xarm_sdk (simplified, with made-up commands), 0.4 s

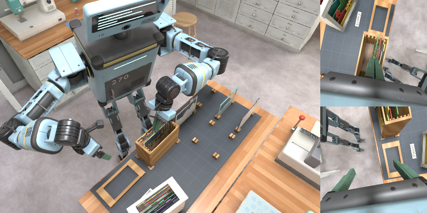R 398 -299 195, -9 32 -94, 97 26 -1, 110. L 443 -58 184, 9 -34 -93, -97 -24 -1, 1. Base. Camera 897 -333 1004, -52 34 -78, 55 83 0
right.set_servo_cartesian([398.2, -299.0, 195.1, -179.5, -19.6, 104.8])
right.set_gripper_position(850)
left.set_servo_cartesian([442.6, -58.1, 183.6, -179.4, -20.9, -76.4])
left.set_gripper_position(11)
base.move(0.0, 0.0, 0.0)

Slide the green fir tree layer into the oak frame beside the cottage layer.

right.set_servo_cartesian([398.1, -299.0, 195.1, -179.5, -19.6, 104.8])
left.set_servo_cartesian([443.5, -58.4, 164.1, -179.4, -20.9, -76.4])
left.set_gripper_position(3)
base.move(0.0, 0.1, 0.0)
